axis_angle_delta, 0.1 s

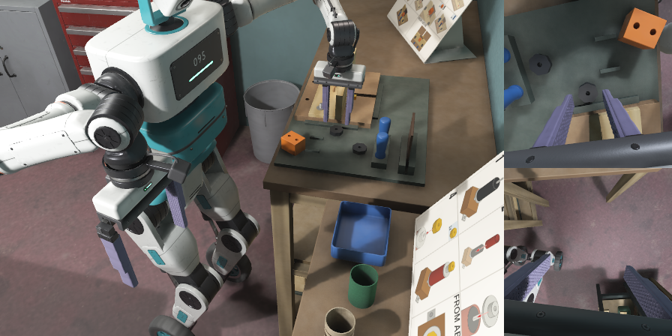R 346 -448 1101, 0 0 -100, 0 -100 0, 128. L 398 267 921, 0 0 -100, -99 -17 0, 50. Base. Camera 775 -795 1707, -41 64 -65, 87 48 -7

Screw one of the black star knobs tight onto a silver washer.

right position: 0.0 0.0 0.0
left position: 0.0 0.0 -0.7; rotation: -0.25 -0.72 -0.65 0.2
base: 0.0 0.0 0.0
